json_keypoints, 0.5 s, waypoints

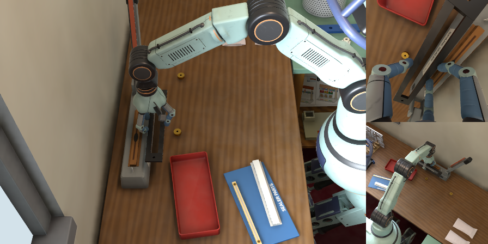R 558 51 109, 1 0 -100, 100 5 1, 51, tips 0 -40 147, 23 20 144, -23 20 144. Base. Camera 287 1017 1317, 12 -62 -77, -99 -9 -8
{"arm": {"points": [557.1, 51.1, 228.8, 522.7, 49.3, 108.5, 593.9, 53.2, 109.2], "thumb": [0.0, -40.2, 146.6], "index": [22.8, 20.1, 144.1], "middle": [-22.7, 20.2, 144.2]}, "base": [0.0, 0.0, 0.000]}

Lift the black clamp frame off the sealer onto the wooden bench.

{"arm": {"points": [498.1, -76.0, 202.6, 470.1, -77.3, 82.5, 526.7, -74.3, 82.7], "thumb": [0.0, -19.9, 141.4], "index": [15.8, 7.1, 141.1], "middle": [-14.7, 7.2, 140.2]}}
